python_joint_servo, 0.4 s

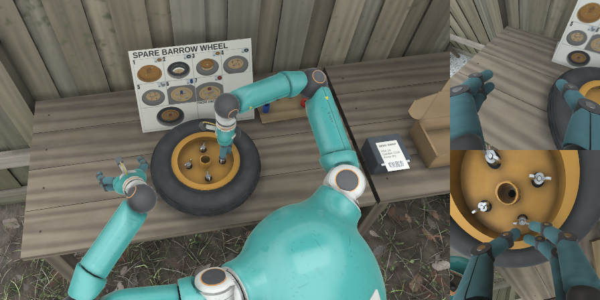R joints 127 59 -68 111 -71 98 -47, 441 -81 115, 0 1 -100, 64 -77 0, 8, tips 0 -16 145, 12 14 146, -12 4 144. L joints 87 87 -23 134 -115 84 -30, 543 229 199, 81 -11 -58, -14 -99 -1, 105, tips 0 62 145, 12 -60 147, -12 -60 147. Torso joints 345. Base. Camera -115 394 1246, 42 -36 -84, -64 -77 1
right.servo_j([2.225, 1.032, -1.188, 1.934, -1.240, 1.707, -0.819])
right.gripper.move(0.008)
right.move_thumb(0.000, -0.016, 0.145)
right.move_index(0.012, 0.014, 0.146)
right.move_middle(-0.012, 0.004, 0.144)
left.servo_j([1.521, 1.511, -0.403, 2.339, -2.002, 1.459, -0.518])
left.gripper.move(0.105)
left.move_thumb(0.000, 0.062, 0.145)
left.move_index(0.012, -0.060, 0.147)
left.move_middle(-0.012, -0.060, 0.147)
torso.move(0.345)
base.move(0.000, 0.000, 0.000)

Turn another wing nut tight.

right.servo_j([2.188, 1.013, -1.150, 1.929, -1.262, 1.729, -1.135])
right.move_thumb(0.000, -0.015, 0.145)
left.move_index(0.012, -0.061, 0.147)
